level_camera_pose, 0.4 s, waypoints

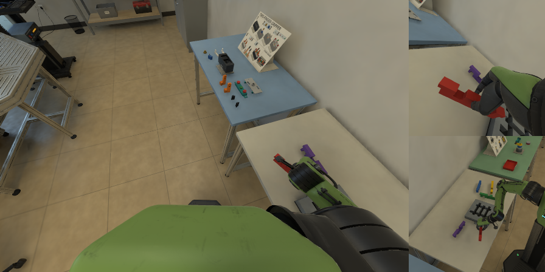R 394 592 182, 9 100 5, 84 -10 54, 6, tips 13 32 123, 17 62 125, 6 44 66, -10 37 58. Base. Camera 1554, 0 86 51, 100 0 0
R598648295509600505584490554006t500500500i500500500m500500500r500500500 B500500500

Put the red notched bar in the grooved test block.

R583647320505600502561495579000t505529488i504471486
